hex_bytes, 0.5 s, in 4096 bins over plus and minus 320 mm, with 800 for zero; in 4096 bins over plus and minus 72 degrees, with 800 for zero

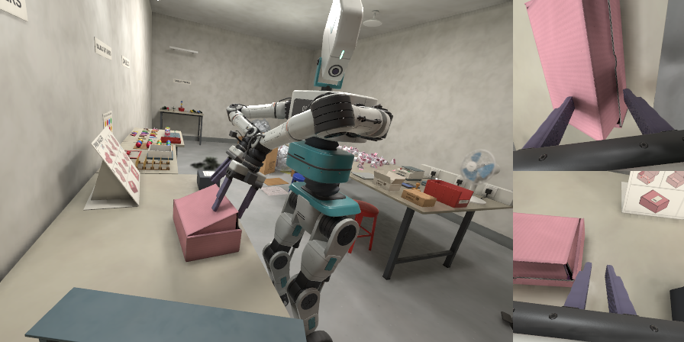R -137 350 948, -58 77 -26, -39 2 92, 25. L -49 376 724, -34 92 -18, 82 39 42, 89. Base. Camera 1236, 4 29 96, 99 -13 0

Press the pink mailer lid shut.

800800800800800800CD980082F8575E77FF80028A800800800
